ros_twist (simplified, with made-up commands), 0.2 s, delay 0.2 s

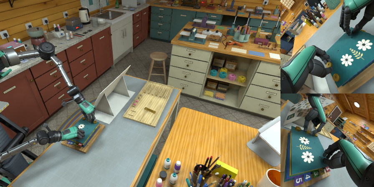R 517 75 82, 32 28 -90, 66 62 43, 2, tips 15 39 124, 23 56 126, 6 56 126, -10 40 66, -21 39 60. L 514 226 81, 1 2 -100, -93 37 -1, 15, tips 16 -30 125, 24 -59 126, 7 -60 125, -11 -43 56, -22 -42 51. Base. Camera 988 -568 977, -12 78 -61, 99 17 1

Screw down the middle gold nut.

right_twist: {linear: {x: 0.000, y: 0.000, z: 0.000}, angular: {x: 0.00, y: 0.00, z: 0.00}}
right_gripper: {position: 0.017}
right_thumb: {thumb_x: 0.000, thumb_y: 0.000, thumb_z: 0.000}
right_index: {index_x: 0.000, index_y: 0.000, index_z: 0.000}
right_middle: {middle_x: 0.000, middle_y: 0.000, middle_z: 0.000}
right_ring: {ring_x: 0.000, ring_y: 0.000, ring_z: 0.000}
right_little: {little_x: 0.000, little_y: 0.000, little_z: 0.000}
left_twist: {linear: {x: 0.005, y: 0.001, z: 0.006}, angular: {x: -0.03, y: -0.03, z: 2.00}}
left_gripper: {position: 0.019}
left_thumb: {thumb_x: -0.002, thumb_y: -0.004, thumb_z: -0.002}
left_index: {index_x: 0.000, index_y: -0.001, index_z: 0.000}
left_middle: {middle_x: 0.000, middle_y: -0.005, middle_z: 0.000}
left_ring: {ring_x: 0.000, ring_y: 0.005, ring_z: 0.018}
left_little: {little_x: 0.001, little_y: 0.005, little_z: 0.013}
cmd_vel: {linear: {x: 0.000, y: 0.000}, angular: {z: 0.00}}
